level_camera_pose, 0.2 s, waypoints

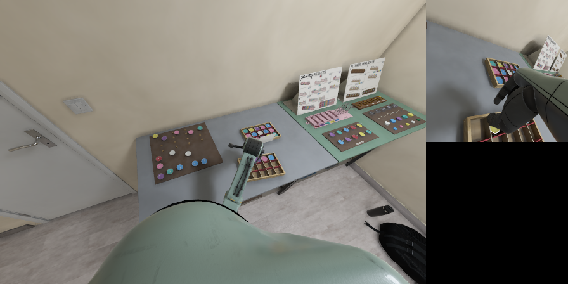R 204 712 474, 1 100 2, 43 -2 90, 12, tips 19 34 148, 21 78 150, 8 53 90, -13 48 79. Base. Head -20 52. Camera 1635, 0 79 62, 100 0 0
R551678369501600502543498590012t500500500i500500500m500500500r500500500 B500500500 E500500

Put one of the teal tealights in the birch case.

R541677377501600502539498592012m500500499
